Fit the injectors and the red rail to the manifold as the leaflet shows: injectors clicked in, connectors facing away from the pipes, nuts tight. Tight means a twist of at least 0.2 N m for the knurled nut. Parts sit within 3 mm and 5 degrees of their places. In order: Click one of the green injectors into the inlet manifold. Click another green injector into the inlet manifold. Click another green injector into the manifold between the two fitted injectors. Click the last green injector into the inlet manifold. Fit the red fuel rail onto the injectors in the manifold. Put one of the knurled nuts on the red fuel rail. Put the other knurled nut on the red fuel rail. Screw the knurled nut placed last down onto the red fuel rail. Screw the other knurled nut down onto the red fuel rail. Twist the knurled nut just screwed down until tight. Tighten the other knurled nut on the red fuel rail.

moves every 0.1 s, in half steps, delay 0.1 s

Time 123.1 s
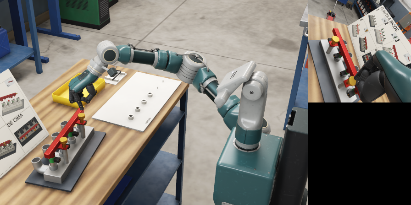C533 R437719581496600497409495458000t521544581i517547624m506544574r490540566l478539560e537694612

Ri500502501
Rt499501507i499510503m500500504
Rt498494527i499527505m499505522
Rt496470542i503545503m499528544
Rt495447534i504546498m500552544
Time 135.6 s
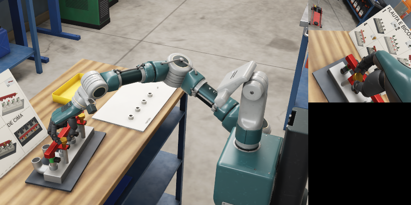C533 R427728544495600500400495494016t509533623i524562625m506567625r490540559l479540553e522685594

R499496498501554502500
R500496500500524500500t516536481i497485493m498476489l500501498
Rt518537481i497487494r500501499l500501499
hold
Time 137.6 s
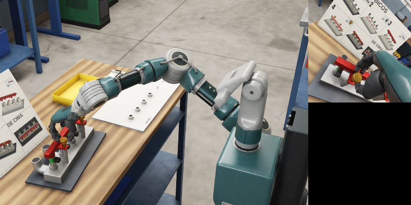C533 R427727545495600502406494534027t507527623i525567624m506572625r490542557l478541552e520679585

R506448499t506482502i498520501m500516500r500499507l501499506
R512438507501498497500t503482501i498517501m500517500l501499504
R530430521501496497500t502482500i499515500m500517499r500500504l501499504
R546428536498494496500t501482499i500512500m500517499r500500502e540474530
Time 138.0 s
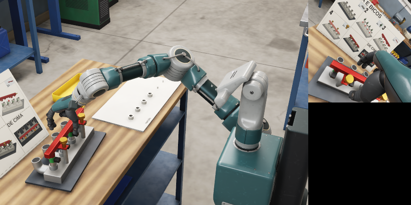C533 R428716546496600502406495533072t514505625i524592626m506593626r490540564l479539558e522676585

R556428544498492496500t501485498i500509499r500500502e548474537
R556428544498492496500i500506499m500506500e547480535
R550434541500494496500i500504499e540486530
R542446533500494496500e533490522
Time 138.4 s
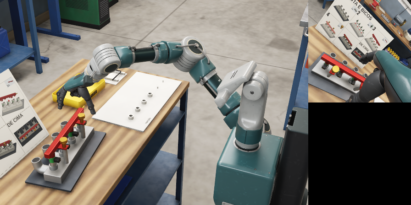C533 R440699557498600501404498528096t515488623i524605624m506607625r490540566l479539559e534670593

R530476521498496496500e522496518
R519502511
R508510503
hold
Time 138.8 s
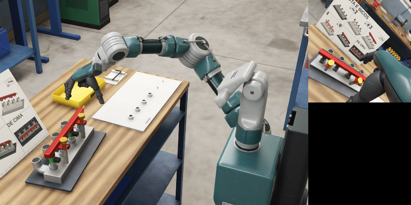C533 R444697560499600500403499526096t515488623i524606624m506607625r490540566l479539559e537669597

R501500497
hold
hold
hold
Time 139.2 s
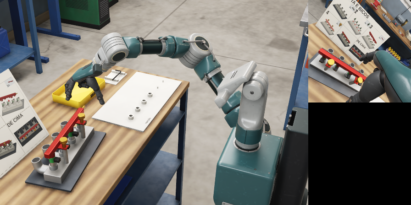C533 R444697560499600500403499526096t515488623i524606624m506607625r490540566l479539559e537669597

hold
hold
hold
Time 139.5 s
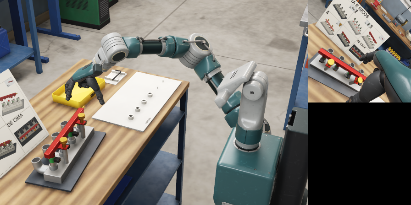C533 R444697560499600500403500526096t515488623i524606624m506607625r490540566l479539559e537669597

hold
hold
hold
hold
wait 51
done
